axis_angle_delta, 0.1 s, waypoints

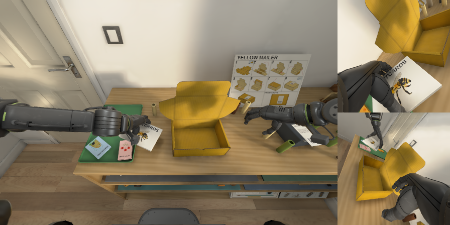R 400 -323 194, 9 11 -99, 64 76 14, 55, tips 12 6 104, 17 73 105, 4 73 105, -10 74 102, -23 75 91. L 418 113 127, -1 0 -100, -91 42 1, 81, tips 10 18 99, 18 -96 100, 4 -96 102, -10 -95 100, -23 -89 85. Base. Head 0 49. Camera 131 -1 583, 66 0 -75, 0 -100 0

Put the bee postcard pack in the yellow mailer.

right position: 0.0 -0.1 -0.1; rotation: -0.22 0.09 0.97 0.4; gripper: 5.5; thumb: 0.0 0.0 0.0; index: 0.0 0.0 0.0; middle: 0.0 0.0 0.0; ring: 0.0 0.0 0.0; little: 0.0 0.1 0.0
left position: 0.6 -3.9 -0.1; rotation: -0.04 -0.06 1.00 7.4; thumb: -0.1 -0.6 0.2; index: 0.0 0.2 0.1; middle: -0.1 0.1 0.1; ring: 0.0 0.3 0.1; little: 0.0 -0.1 0.0
base: 0.0 0.0 0.0
head: -0.1 -0.2
